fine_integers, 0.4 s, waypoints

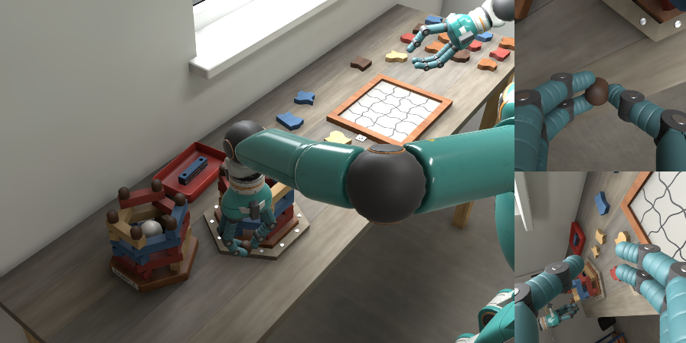R 488 -165 196, 56 66 -51, -33 -39 -86, 28, tips 0 -23 146, 12 22 147, -12 22 147. L 394 509 111, 0 1 -100, -40 -92 -1, 8, tips 0 13 144, 12 -12 146, -12 -12 146. Base. Camera -150 1027 924, 54 -54 -65, -71 -70 0
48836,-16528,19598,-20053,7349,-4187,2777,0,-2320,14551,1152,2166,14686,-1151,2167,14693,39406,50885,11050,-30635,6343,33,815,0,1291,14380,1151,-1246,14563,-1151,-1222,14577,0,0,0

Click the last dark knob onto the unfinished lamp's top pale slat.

48834,-16498,19608,-20054,7350,-4183,2779,0,-2331,14549,1151,2168,14704,-1151,2169,14713,42838,42782,16749,-30669,6355,71,0,0,-406,13579,1152,253,13962,-1152,277,13977,-6,-7,-1
